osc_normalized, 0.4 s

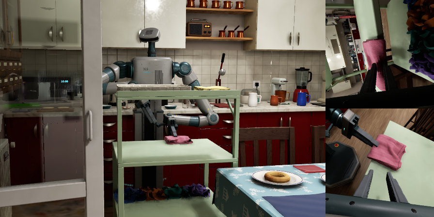R 479 -64 938, -1 51 -86, 97 23 12, 40. L 416 100 812, 94 -2 -34, -34 1 -94, 18. Base. Camera 2793 -467 1301, -97 20 -12, 20 98 1

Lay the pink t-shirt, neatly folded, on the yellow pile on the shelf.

[0.000, 0.000, 0.000, 0.000, 0.000, 0.000, 0.38, -0.004, -0.001, 0.002, 0.000, 0.000, 0.000, 0.89, 0.000, 0.000, 0.000]
